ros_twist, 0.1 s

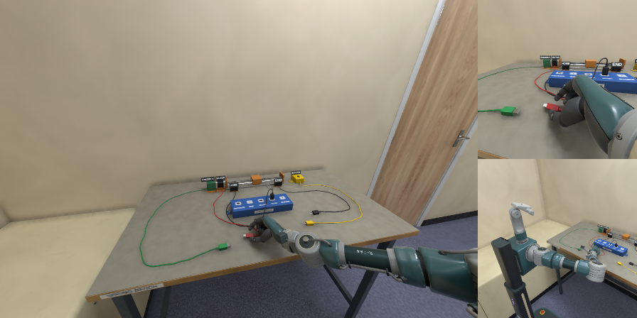R 562 -211 26, 41 62 -67, 91 -21 35, 13, tips 15 27 124, 15 66 126, 6 44 74, -10 40 66, -21 39 60. Base. Head -17 23. Camera 141 -32 528, 88 -27 -39, -29 -96 0

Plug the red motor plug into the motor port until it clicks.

twist: {linear: {x: 0.000, y: 0.000, z: 0.000}, angular: {x: 0.00, y: 0.00, z: 0.00}}
gripper: {position: 0.013}
thumb: {thumb_x: 0.000, thumb_y: 0.000, thumb_z: 0.000}
index: {index_x: 0.000, index_y: 0.000, index_z: 0.000}
middle: {middle_x: 0.000, middle_y: 0.000, middle_z: 0.000}
ring: {ring_x: 0.000, ring_y: 0.000, ring_z: 0.000}
little: {little_x: 0.000, little_y: 0.000, little_z: 0.000}
cmd_vel: {linear: {x: 0.000, y: 0.000}, angular: {z: 0.00}}
head: {pan: 0.00, tilt: 0.00}
